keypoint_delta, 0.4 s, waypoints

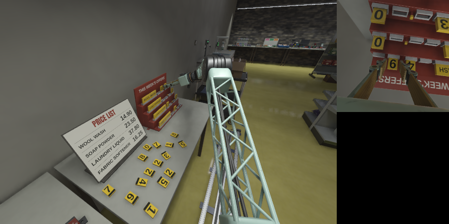R -9 454 1217, -80 43 41, -46 -1 -89, 48. Base. Head -23 32. Camera 689, 0 53 85, 100 0 0

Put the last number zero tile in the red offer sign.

R501498499502501504498501496
